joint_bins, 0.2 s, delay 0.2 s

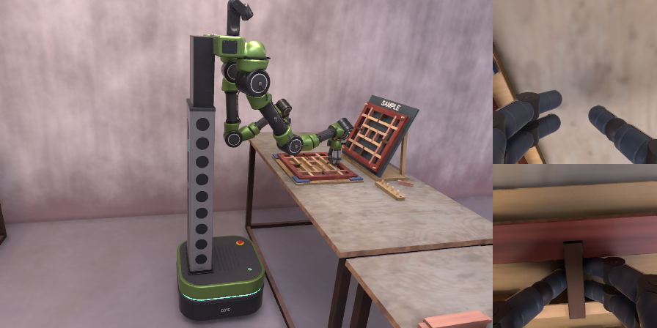R joints -15 32 75 37 -95 110, 629 -13 19, 0 -4 -100, 3 -100 4, 9, tips 0 -13 145, 12 13 146, -12 12 146. L joints -2 -4 132 -41 -103 -121, 440 286 75, 14 3 -99, 28 96 7, 23, tips 0 21 145, 12 -20 147, -12 -19 146. Torso joints 557. Base. Camera -296 -1723 677, 23 91 -34, 97 -22 5

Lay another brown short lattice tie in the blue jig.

128 128 127 128 129 127 0 128 128 128 128 127 127 128 128 129 128 128 128 128 128 128 47 128 128 128 128 128 128 128 128 128 128 128 128 128
